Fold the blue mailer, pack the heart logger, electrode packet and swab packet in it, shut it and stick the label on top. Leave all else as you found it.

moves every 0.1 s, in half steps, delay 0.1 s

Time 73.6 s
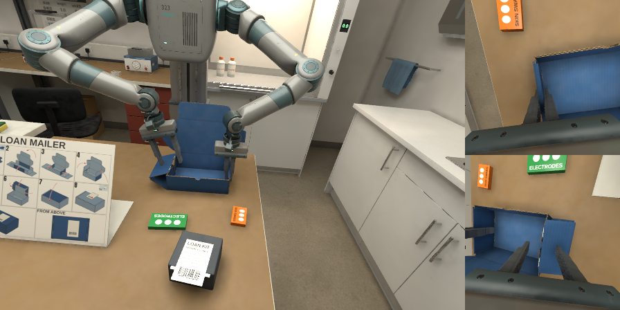C531 R447630439519598500402519500069e359530437 L507645440501600500400501499008e574536469

R514566503501498517500
R512570503500498511500
R504500498500500500518 L497500497501500502495
hold
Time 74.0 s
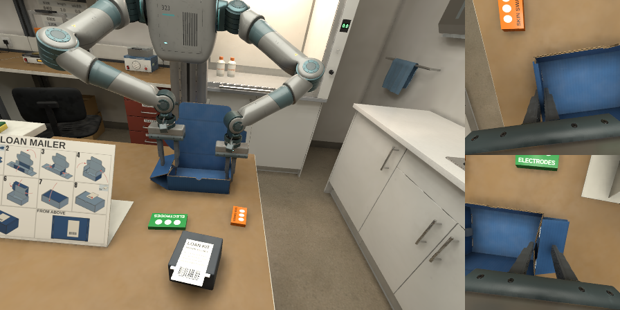C531 R445631439502600500400502500047e368529435 L508645440500600500400500499009e574536470

R495500498500500500500
R488484498
hold
hold
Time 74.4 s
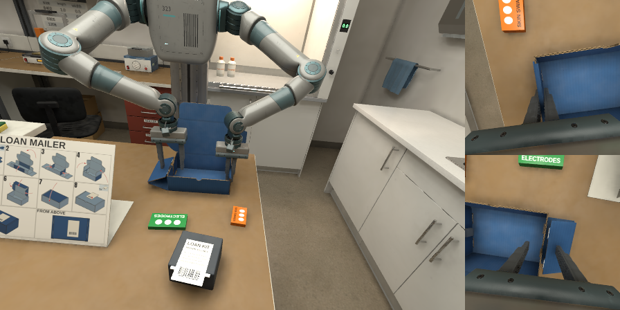C531 R448633438503600500400503500069e368530435 L508645439500600500400500499008e575536470

hold
hold
hold
hold
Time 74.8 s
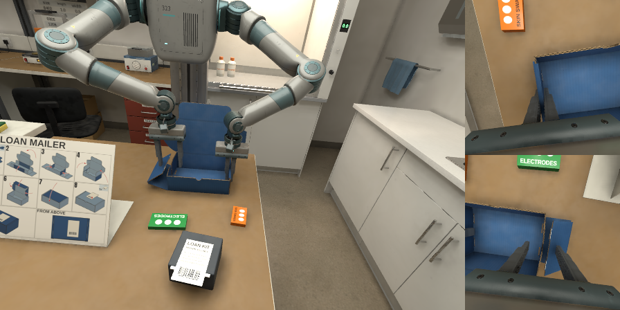C531 R446631439503600500400503500069e367529435 L507645439500600500400500499008e575536470

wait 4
R499494503
R499464503
R496430502
R490406502499500498500e473440488
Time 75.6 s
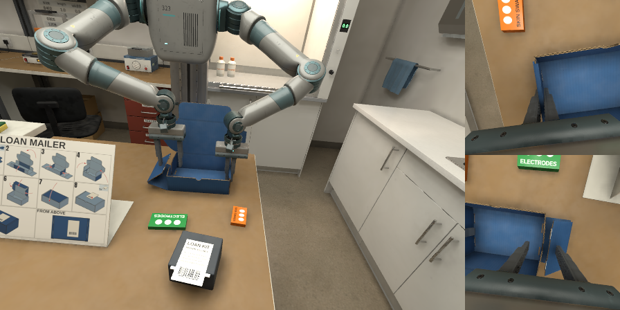C531 R446629439503600500400503500069e366527434 L507645439500600500400500499008e574536470

R476404504500500496500e455434491
R442430503500500489500
R406464503501500482460
R380490503501500476460
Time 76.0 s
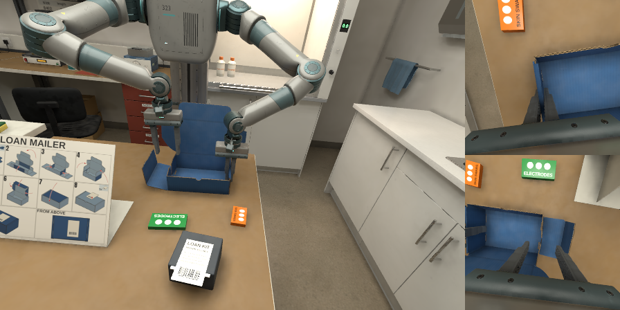C531 R443616439505600500400505500069e359519434 L507645439500600500400500499008e574536470

R367502505500500474460e321494574
R366506507500500474460
R375506508501500476500
R409504506
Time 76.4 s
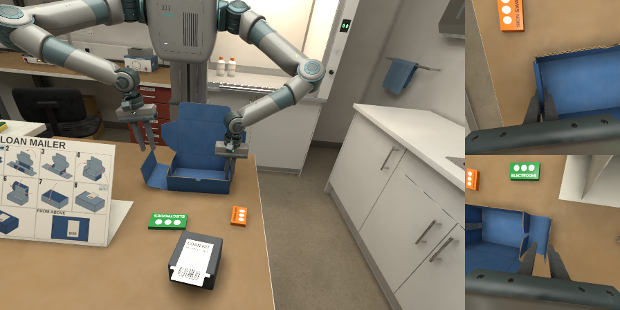C531 R422615439519598500402519500015e331517444 L507645439500600500400500499008e574536470

R450502504501500491500
hold
hold
hold
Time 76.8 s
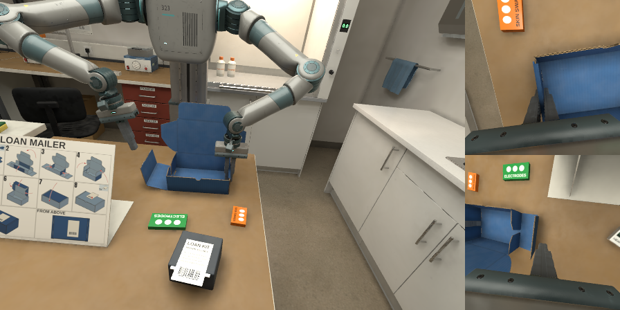C531 R411615439527596500404527500000e317517454 L507645439500600500400500498008e574536470

hold
hold
hold
R506542499499500494500e509524501 L499506503
R514584496500498489500 L498512501
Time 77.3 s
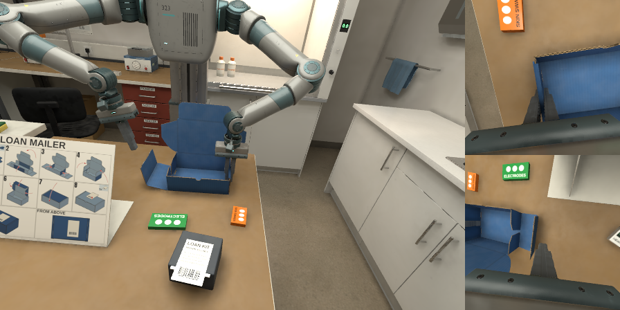C531 R411617439527596500404527500000e317517454 L507645439500600500400500499008e574536470

R522618495501498487500
R528624495499500487500e533584506
R535618496499500492500e543580499
R543604499e552574495
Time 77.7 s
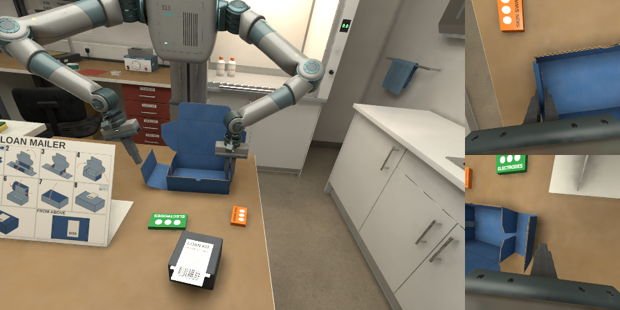C531 R415634438533594501406533499000e320527455 L507645439500600500400500499008e574536470

R548576501e554558490
R551544502
R546506500
R538480501
